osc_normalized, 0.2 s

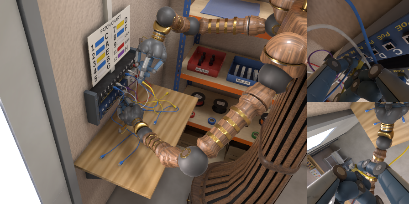R 615 283 504, 17 50 -85, -98 -3 -21, 0, tips 0 20 148, 11 1 180, 0 -24 109, -17 -1 183. L 775 151 212, 74 -67 3, 67 74 3, 0, tips 0 -21 146, 13 0 180, 0 24 105, -13 1 180. Base. Camera 266 1226 1254, 22 -72 -66, -94 -34 5

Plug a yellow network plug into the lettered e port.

[0.000, 0.000, 0.000, 0.000, 0.000, 0.000, 1.00, 0.000, 0.000, 0.000, 0.000, 0.000, 0.000, 0.000, 0.000, 0.000, 0.000, 0.000, 0.000, 0.027, -0.005, 0.003, -0.018, 0.011, 0.045, 1.00, 0.000, 0.000, 0.000, 0.000, 0.000, 0.000, 0.000, 0.000, 0.000, 0.000, 0.000, 0.000, 0.000, 0.000, 0.000]
